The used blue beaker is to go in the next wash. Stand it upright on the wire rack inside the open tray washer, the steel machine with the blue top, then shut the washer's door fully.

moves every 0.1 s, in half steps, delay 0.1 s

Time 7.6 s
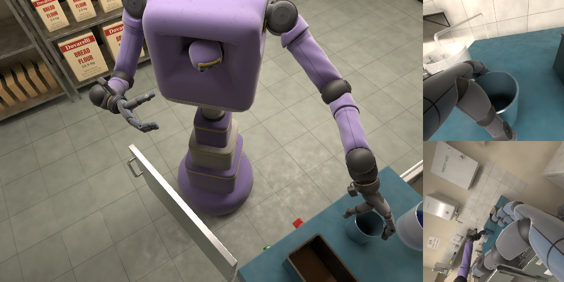C557 R450669385598483506510523403082t517489604i526592607m507592607e402716466 L606715310478589461413500550083t517519600i526410606m507410606e600687415

Lt500499501i500503501m500502501
Lt500493503i500504501m500502501
hold
Lt500493502i500505500m500502500
Lt500495502i500506500m500502500
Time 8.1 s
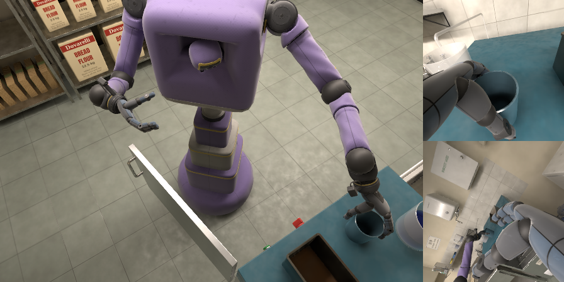C557 R450669385598483506510523403082t517489604i526592607m507592607e402716466 L606715310478589461413500550080t517513603i526416607m507416607e600687415

Lt500495502i500507500m500503500
Lt500494502i500507500m500503500
Lt500492502i500508500m500504500
Lt500493502i500510500m500505500
L499494504t500494501i500511500m500506500
L498482506t500494501i500512500
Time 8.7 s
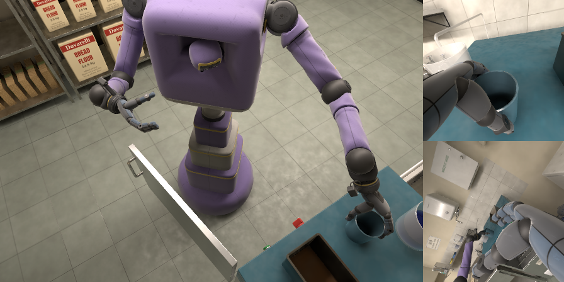C557 R450669385598483506510523403082t517489604i526592607m507592607e402716466 L606715310478589461413500550075t516508604i526418607m507418607e600687415

L495468509500498500500t501493502i500513500m500506500
L481456523500496500500t501493501i500514499m500507500
L462454540500492500500
L442468560500488500500t501490502i500515499m500507500
L428482576499484502500
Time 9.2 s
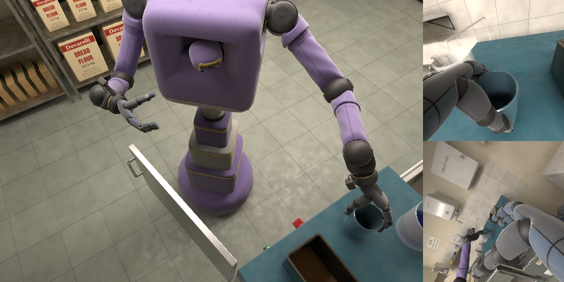C557 R450669384598483506510523403082t517489604i526592607m507592607e402716466 L602708314479589460412500547071t516506605i526418607m507418607e603687417

L422494582499482502500t501491502i500517499m500509500
L423502583500484500500t501489502
L429520581500488500500e496528522
L437536580500490500500t501486502i500518499m500509500e499530527
L450556575501494503500e500534534
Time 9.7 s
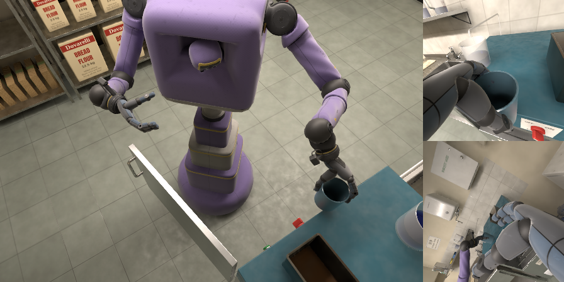C557 R450669385598483506510523403082t517489604i526592607m507592607e402716466 L584708334485589457406501534072t516506605i526419607m507419607e604694424

L463570567t501485502i500520498m500510500e502534541
L476572555t501485502i500519499m500511500e505528540
L485564541500502500500
L491550531
L494530521500502500500
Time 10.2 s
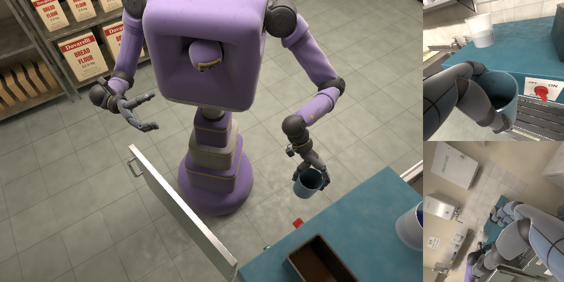C557 R450669385598483506510523403082t517489604i526592607m507592607e402716466 L575726350486589457405500532070t516505605i526419607m507419607e606702435

L496514511
L498502506
hold
hold
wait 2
Lt502486502
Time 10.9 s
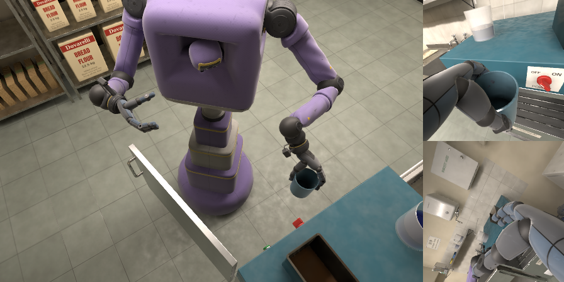C557 R450669385598483506510523403082t517489604i526592607m507592607e402716466 L574731352485589457405500533070t516505605i526419607m507419607e606703438

L501496503
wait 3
R499500504 L499498504
R499506504e489504500 L499504502e490520503
R499516504e480512501 L499514502e483540507
R499526504e481520500 L499524504e480554508
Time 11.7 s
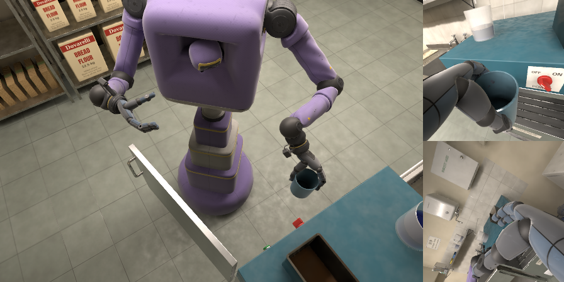C557 R450670385598483506510523403082t517489604i526592607m507592607e401717466 L575732352485589457406500533070t516505605i526419607m507419607e606705438

R499534504e483530500 L499530504e478560507
R499542502e485534501 L499540502e478564509
R499550502e488538504 L499548502e475566510
R499544504e490538503 L499542502e480560508
R499540504e491538501 L501538503e483556505
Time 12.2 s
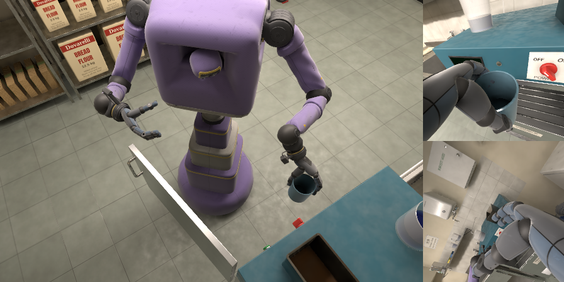C557 R450681384598483506510523403082t517489604i526592607m507592607e396725468 L575743352485589457406500533070t516505605i526419607m507419607e600721441

R499540504e492538499 L501538503e484556503
R499540502e492538499 L499538504e484554503
R499536502e492536497 L499534504e487550502
R499534504e492536497 L499532502e487548500
R501538504e492538497 L499536502e487550502
